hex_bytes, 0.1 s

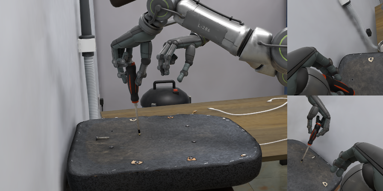R 83 298 1537, -33 87 -37, -78 -47 -42, 44, tips 18 24 148, 28 86 149, 8 86 149, -12 48 79, -26 47 71. L -40 260 1298, -10 99 2, 72 9 -69, 22, tips 18 -36 148, 29 -74 149, 8 -77 149, -12 -48 76, -25 -46 68. Camera 672, -1 23 97, 100 4 0

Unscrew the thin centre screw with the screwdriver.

8008008008008008009CB8008008008008008008008008008008008008008008007FA81280C7F47F6772F0C8008008007F68127F88008008008018067EF8068057F4
